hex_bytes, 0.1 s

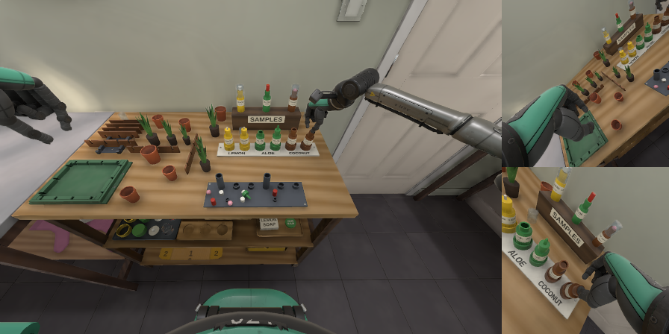R 220 362 514, 0 100 0, -28 0 96, 6, tips 15 33 123, 16 66 126, 6 43 74, -10 40 66, -21 39 59. L -369 190 260, 0 100 0, -18 0 -98, 11, tips 14 -29 124, 15 -66 125, 7 -43 74, -10 -40 66, -21 -39 60. Base. Head 0 42. Camera 464, 0 75 66, 100 0 0

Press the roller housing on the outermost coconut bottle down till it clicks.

7FF8017C0800800800CA98017F280D800800800800800800800800800800800800800800800800800800E25800800800800800800800800800800800800800800800800800800800800
